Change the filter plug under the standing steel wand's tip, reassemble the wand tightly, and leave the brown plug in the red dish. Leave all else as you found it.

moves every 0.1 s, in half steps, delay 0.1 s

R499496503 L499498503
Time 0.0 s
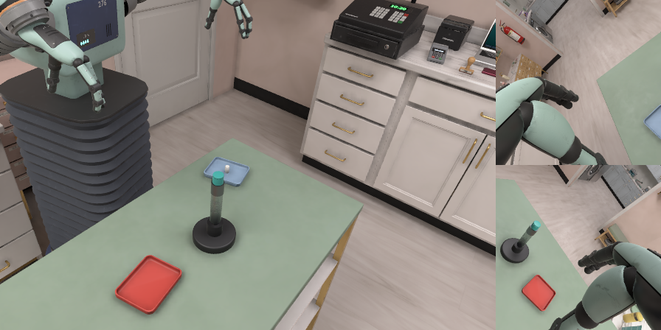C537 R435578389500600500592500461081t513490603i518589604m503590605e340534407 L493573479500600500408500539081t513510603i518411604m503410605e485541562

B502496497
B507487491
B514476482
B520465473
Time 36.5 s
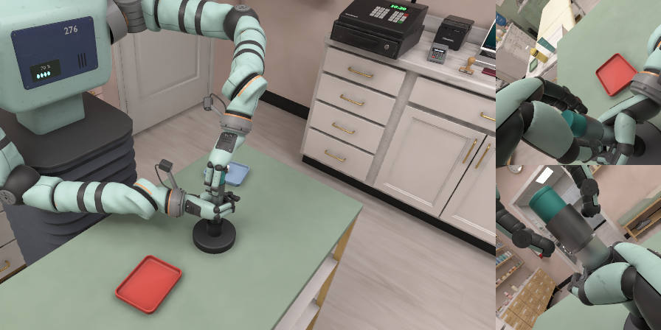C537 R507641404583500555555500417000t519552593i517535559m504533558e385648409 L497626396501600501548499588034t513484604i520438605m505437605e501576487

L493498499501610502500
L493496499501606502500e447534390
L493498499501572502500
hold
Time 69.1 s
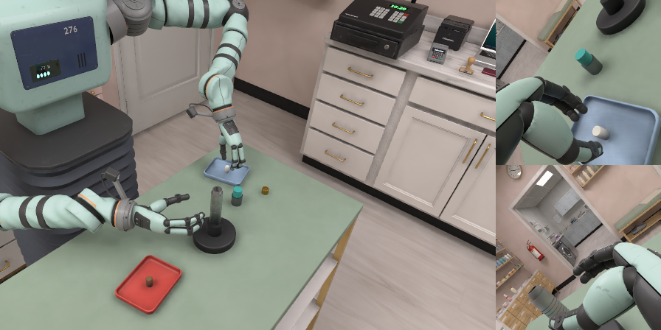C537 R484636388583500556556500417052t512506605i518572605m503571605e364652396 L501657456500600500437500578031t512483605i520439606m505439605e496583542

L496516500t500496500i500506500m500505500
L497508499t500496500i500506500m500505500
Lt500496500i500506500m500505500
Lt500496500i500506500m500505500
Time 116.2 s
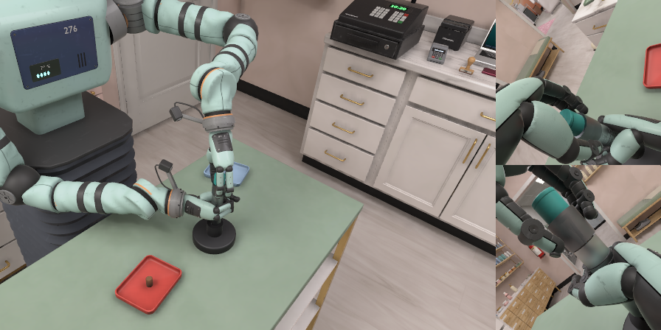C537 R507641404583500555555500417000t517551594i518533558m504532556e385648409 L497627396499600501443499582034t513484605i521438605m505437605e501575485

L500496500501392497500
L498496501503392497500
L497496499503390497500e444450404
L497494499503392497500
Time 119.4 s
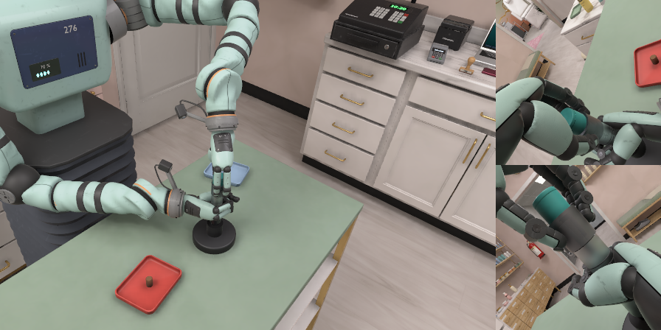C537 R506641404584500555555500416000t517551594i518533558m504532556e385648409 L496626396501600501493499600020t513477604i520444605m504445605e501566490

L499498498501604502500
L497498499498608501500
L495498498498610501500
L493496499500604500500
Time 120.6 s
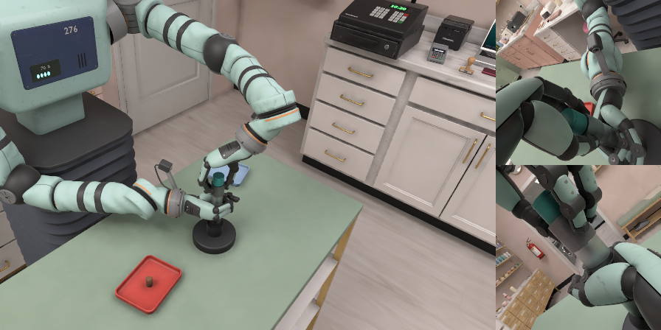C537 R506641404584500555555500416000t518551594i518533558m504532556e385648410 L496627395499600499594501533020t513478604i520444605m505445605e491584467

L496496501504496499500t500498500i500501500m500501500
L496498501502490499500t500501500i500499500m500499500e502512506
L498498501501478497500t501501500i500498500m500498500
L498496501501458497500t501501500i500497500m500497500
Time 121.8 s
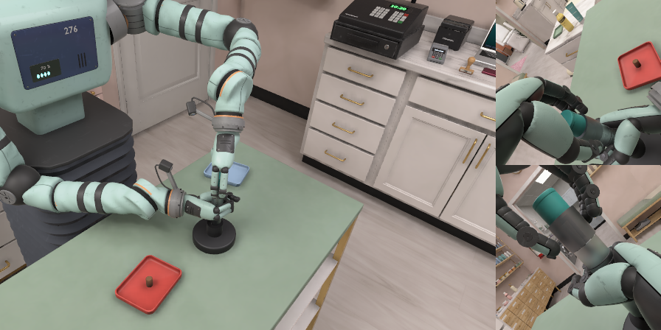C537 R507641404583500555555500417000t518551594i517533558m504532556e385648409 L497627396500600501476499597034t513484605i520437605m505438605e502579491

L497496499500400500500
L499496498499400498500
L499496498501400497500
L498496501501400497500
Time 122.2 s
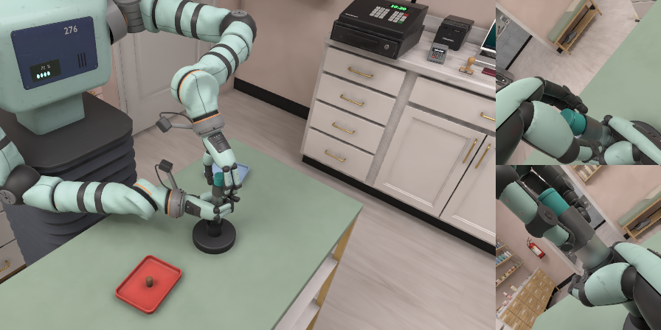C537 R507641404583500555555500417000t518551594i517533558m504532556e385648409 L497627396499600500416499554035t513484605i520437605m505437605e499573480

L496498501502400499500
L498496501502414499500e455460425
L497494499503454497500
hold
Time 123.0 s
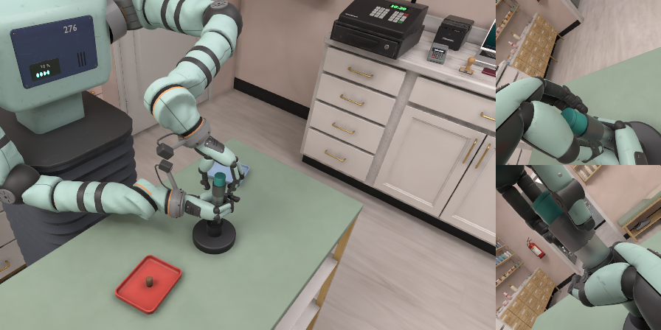C537 R507641404583500555555500417000t518551594i518533558m504532556e385648409 L497627396500600500400500499034t513484605i520437605m505437605e491565466

L499496498500502500500t500495500i500505500m500505500
Lt499495500
L498498501500502500500t499495500i500505500m500505500
Lt499500500i500505500m500505500
Lt500501500i500505500m500505500
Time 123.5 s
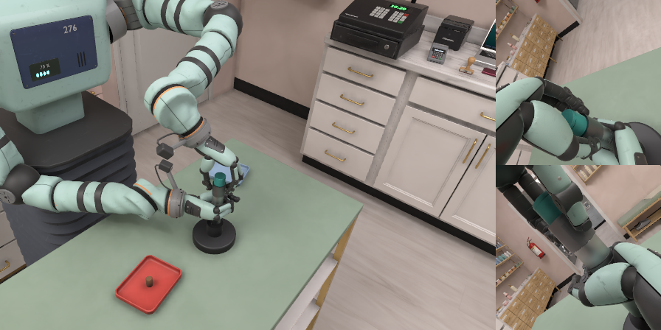C537 R507641404583500555555500417000t518551594i518533558m504532556e385648409 L497626395500600500400500500024t513480605i520443605m505443605e491566466

Li500505500m500499500
L498498501500506500500t500492498i499501499m500501499
L498498501500530500500t501482495i499505498m500506497
L498498501500556500500t502477493i498508497m500510496
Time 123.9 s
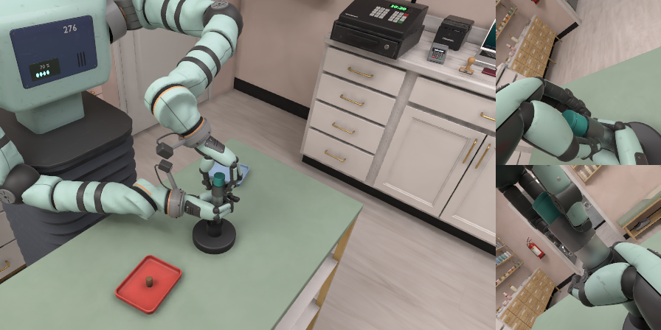C537 R507641404584500555555500416000t518551594i518533558m504532556e385648409 L497626395500600500400500505023t513480604i520445605m505444605e493567469

L498498501500576500500t501482495m500508497
L498496501500590500500t501481494i498510497m499510497
L498496501500596500500t501479493i499511497m499511496
L498498501498598501500t501477492
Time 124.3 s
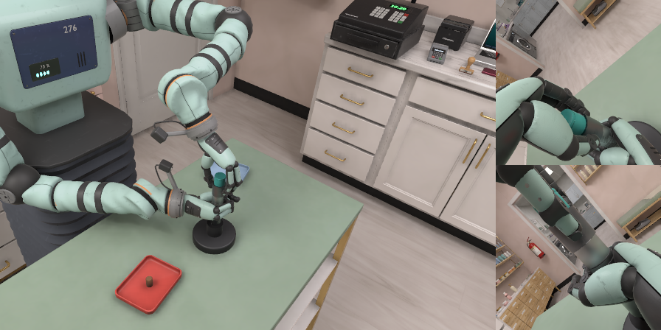C537 R507641404583500555555500417000t518551594i517533558m504532556e385648409 L497627395500600501420499561020t514478604i520445605m505444605e500574483

L496498501498596501500
L496498501498596501500
L497498499498598501500
L499496498498594501500
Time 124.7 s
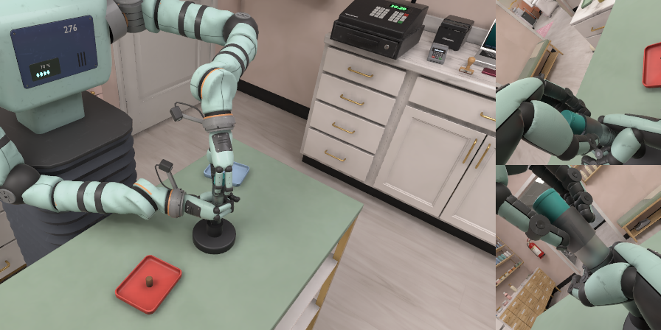C537 R507641404584500555555500416000t518551594i517533558m504532556e385648409 L496627396500600501482499598020t514477604i521446605m505444605e502579492

L499496498498578501500
L497496499498564501500
L496498500501558502500t498478492i498511496
L496498500500556500500
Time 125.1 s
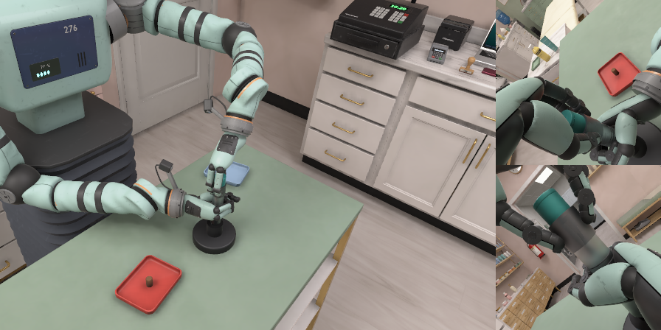C537 R507641404584500555555500416000t518551594i517534558m504532556e385648409 L497627396500600500537500593019t517477604i521445605m504445605e501585488

L496496500500554500500t495479492
L496496500500554500500
L496496500500556500500
L496496500502552499500
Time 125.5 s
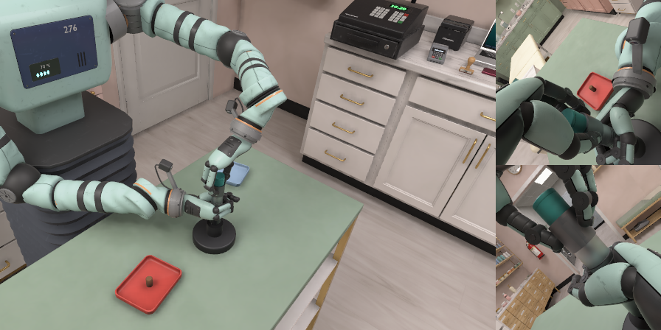C537 R507641404584500554554500416000t518551594i517534558m504532556e385648410 L497627396499600499571501570019t517477604i521445605m504446605e497586479

L496496500501532497500t493479492
hold
hold
Lt493484495i498510497m501506497
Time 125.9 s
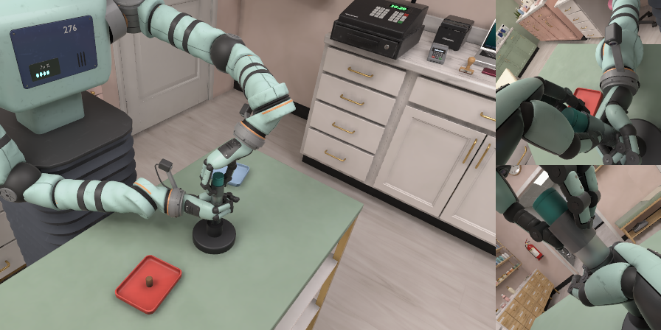C537 R506641404584500554554500416000t518551594i517534558m504532556e385648411 L497627396500600499583500555019t518477604i521444605m504447605e495586475

L498496501502498499500t497495499i499503499m501502499
L498496501502496499500t500501500i500499500m500499500
L496496501502492499500t500501500i501499500
L498498501500474500500t499501500i501498500m500498500
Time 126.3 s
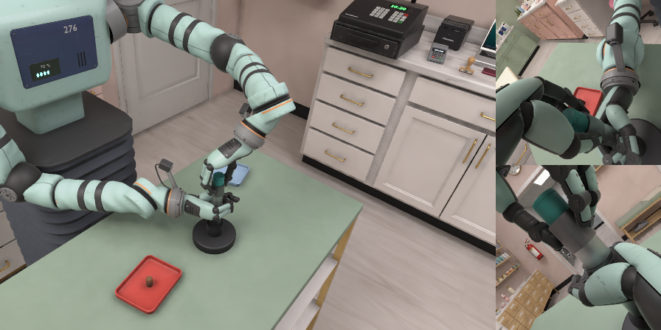C537 R507641404584500554554500416000t518551594i517534558m504532556e385648410 L497627396500600500582500557022t519478604i520443605m504445605e496586476

L500498500500454500500t499502500i500498500m500498500
L498496501500444500500t499505500i500495500m500494500
L498496501500446500500t497505500m501493500
R497496499 L497496499500468500500t496503500m501495500
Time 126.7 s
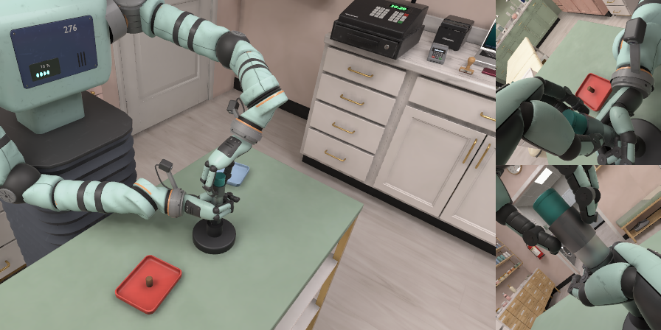C537 R507641404584500555555500416000t518551594i517534558m504532556e385648409 L497627396500600500558500582029t518482604i521439605m504441605e500586485

L497498499498490501500t496501500i499499500m501498500
hold
L497498499500500500500m501500500
Lt499500500
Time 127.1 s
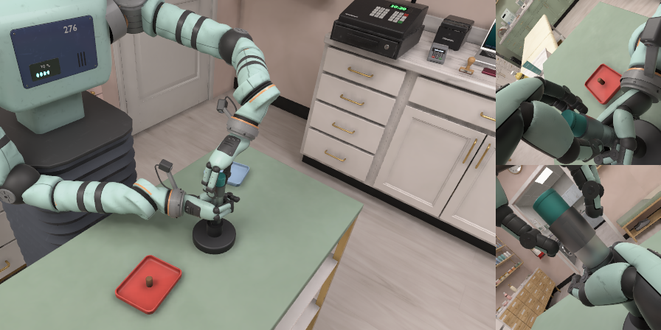C537 R507641404584500555555500416000t518551594i517534558m504532556e385648409 L497627396500600500550500587034t513484604i520437605m505437605e500586486

Lt499497500i500503500m501502500
L498498501500502500500t499495500i500505500m500504500
Lt500495500m500504500
L496498500500502500500t500496500i500505500m500504500
Lt500496500i500505500m500504500
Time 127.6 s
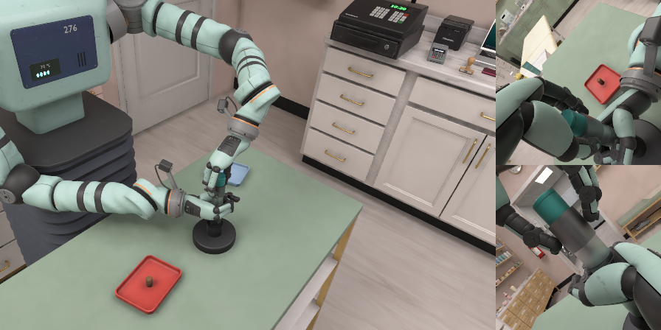C537 R507641404584500555555500416000t518551594i517534558m504532556e385648409 L497627396500600500551500586026t513480604i520442605m505441605e500586486

Lt500501500i500505500m500504500
L498498501502502499500i500499500m500504500
Lt501490498i499504499m500503499
L497498499500502500500t502480494i499508497m500506497
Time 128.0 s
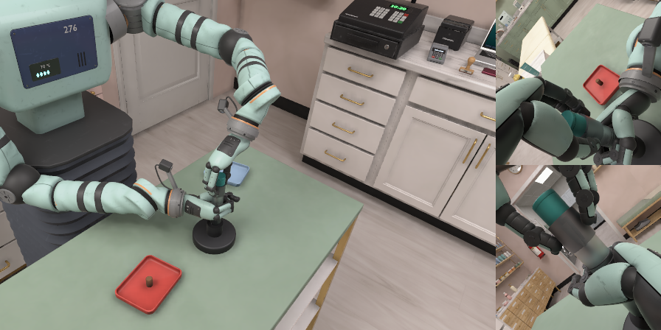C537 R507641404584500555555500416000t518551594i517534558m504532556e385648409 L497627396500600500552500586023t512480604i520444606m506444605e500586486

L497498499500512500500i499509497
L498496501500522500500t502483495m499507497
L497496499500528500500
L496496500499528498500t500484496
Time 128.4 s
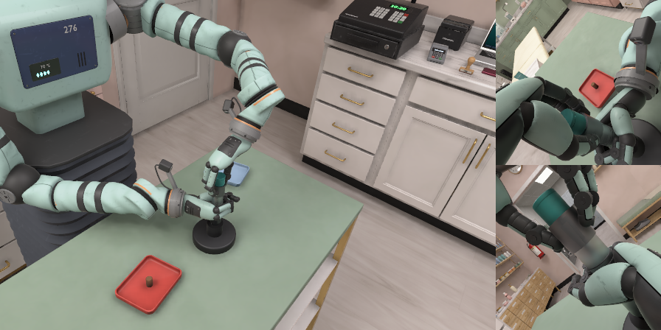C537 R507641404584500555555500416000t518551594i517534558m504532556e385648409 L497627396499600500564500577020t514477604i520445605m505444604e499587483

L496496500499528498500
L496496500500528500500t499483495i499510498
L498496501500528500500t498480493i498511497m501508497
L497498499500528500500t497478492i498513496m501509497
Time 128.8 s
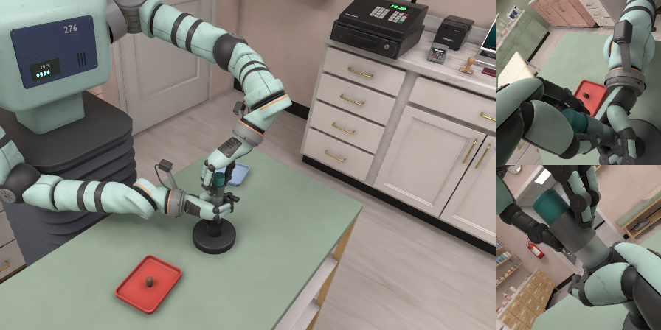C537 R507641404584500554554500416000t518551594i517534558m504532556e385648410 L497627396500600500578500562020t516477604i520444606m504445604e496587477

L496498501500528500500
L496496501500528500500t495478492
L497498499501528497500m500509496
L497498499501526497500
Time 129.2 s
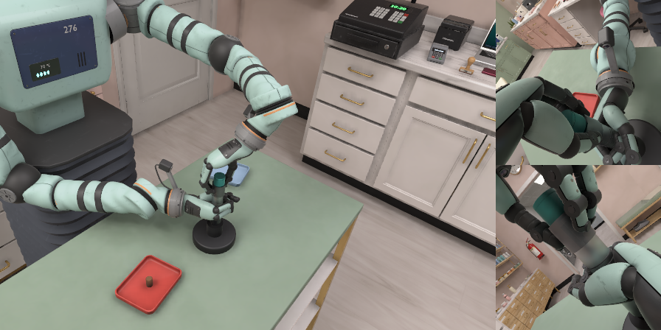C537 R507641404584500554554500416000t518551594i517534558m504532556e385648410 L497627396500600500590500545019t518476604i520445605m505445605e493586471

L496496501500516500500t493478492
L496496501500506500500
hold
Lt491479491i499511496
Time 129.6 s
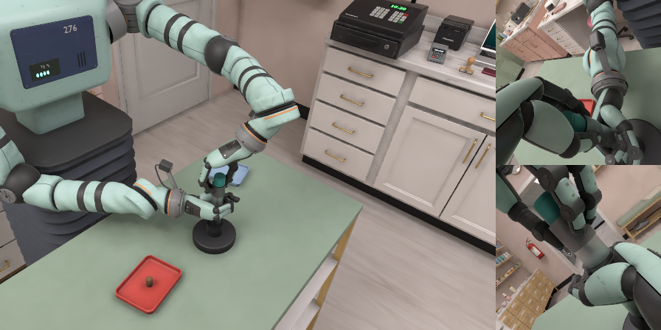C537 R507641404584500554554500416000t518551594i517534558m504532556e385648410 L497627396500600500592500538018t518476604i520446605m505445605e492585469

Rt504508495i500500497m501501498 Lt495484495i499508498m500507497
Rt502503499i500500499m500500499 Lt497495498i500503499m500503499
Rt500499500i500501500m500500499 Lt500501500i500499500m500499500
Ri500501500m499501499 L498494501t500501500i500498500
Rt500499500i500501501m500502500 L498490501t500501500i499498500m500498500
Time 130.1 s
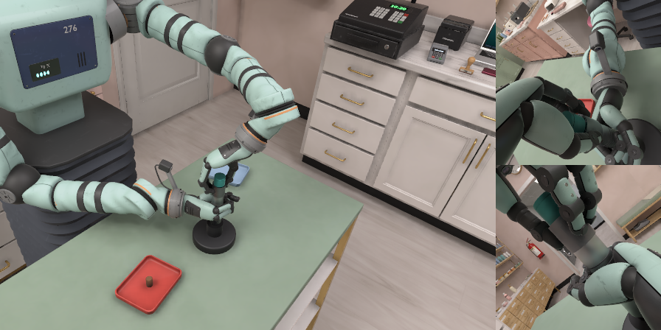C537 R507641404584500555555500416000t518549595i518534559m504532557e385648409 L497627396500600500592500538021t519478604i520445605m504444605e492585469

Rt500499500 L498478501500494500500t499502500i499497500m500498500
Rt499487506i500501515m500505518 L498462501500486500500t498506500i500494500m500494500
Rt497472509i501523540m500519537 L498444501500480500500t496512500i500489500m501489500
Rt496464509i501546541m500542541 L499434503500474500500t496515500i500485500m501485500e519464525
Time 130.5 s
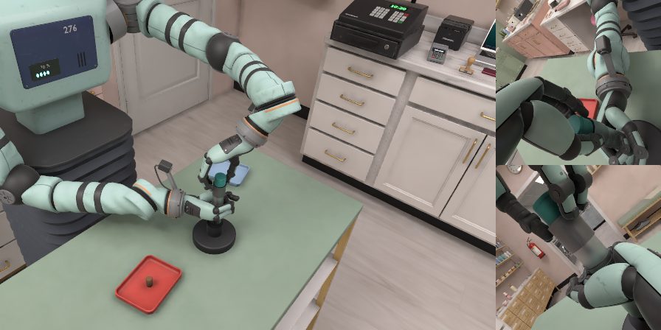C537 R507641404583500555555500417000t517541598i517534570m504533569e385648409 L497621396500600500589500545030t517482604i520440605m504439605e494582472

Rt497470504i500536525m500532526 L504440522500472500500t497513500i500487500m501488500
R496496500t498481501m499521508 L512452545500472500500t498508500
R484496493t499490499i499504500m499509502 L519462570500470500500m500497500
R469498482t499495500i500503501m500507502 L524468587501468502500t499501500
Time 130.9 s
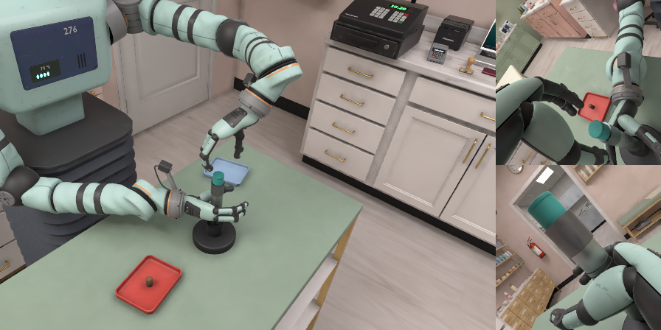C537 R506641403583500555555500417050t514508605i518572605m504569603e383649408 L499609402501600500578500563058t514496604i520425605m505425605e501576487

R446496463t499497500m500505502 L525472595501468502500
R428496449i500502500e437516461 L524472592501470502500
R419490444t500499500e430512461 L519476581501474502500
R419484442e428506456 L517480564501478502500
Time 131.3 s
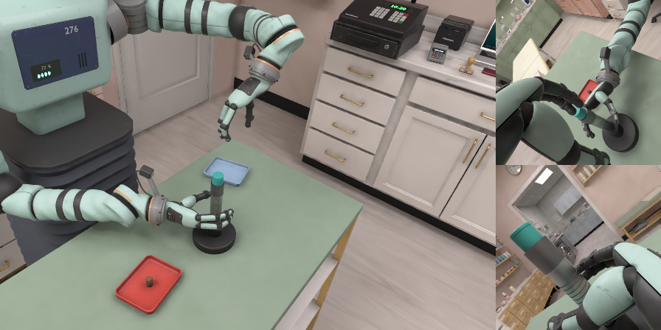C537 R494641395583501555555500417059t513504605i518575605m504575605e370652401 L505603422500600499561500579059t513497604i520425605m505425605e504574510

R419472444 L512484545501484502500
R423464447 L507492529503490501500
R432464454 L503494514
R445468464
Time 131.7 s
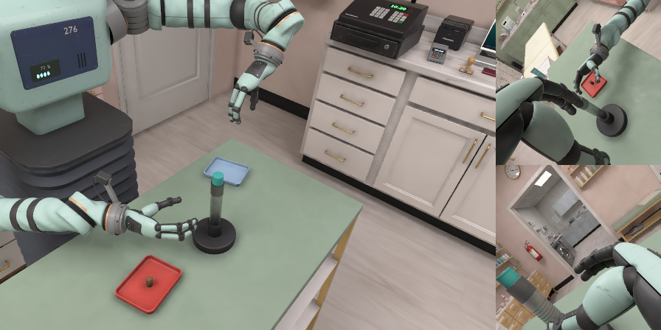C537 R477635383583501555555500417059t513503605i518576605m504575605e355651392 L508601431500600500552500586059t513497604i520425605m505425605e504572518

R459476473 L498498501500500500500
R474482484
R487490494
L496496501
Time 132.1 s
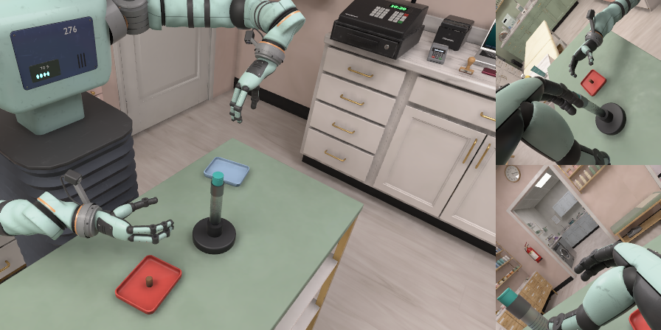C537 R469631378583500555555500417059t513503605i518576605m504575605e350650388 L508601431500600500551500586059t513497604i520425605m505425605e503572518

hold
hold
hold
hold
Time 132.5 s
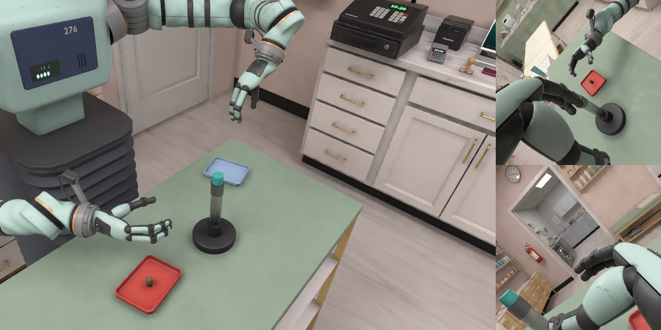C537 R469631378583500555555500417059t513503605i518576605m504575605e350650388 L508601431500600500552500586059t513497604i520425605m505425605e504572518

hold
hold
hold
hold
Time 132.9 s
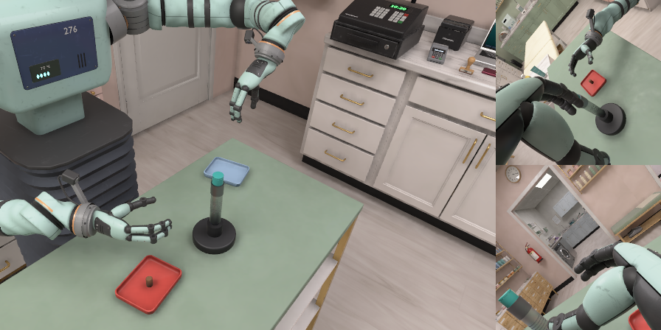C537 R469631378583500555555500417059t513503605i518576605m504575605e350650388 L508601431500600500552500586059t513497604i520425605m505425605e503572518

done
